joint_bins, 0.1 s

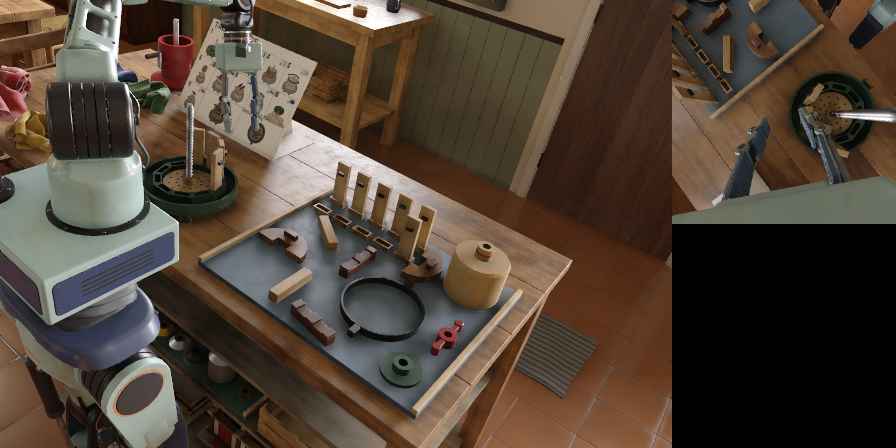R joints -60 73 -69 68 47 86 113, 538 217 202, -15 -30 -94, -92 39 2, 54. Torso joints 457. Base. Camera -375 -702 830, 69 45 -56, 63 -77 15

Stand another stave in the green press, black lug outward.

127 121 130 147 123 108 93 99 128 128 128 128
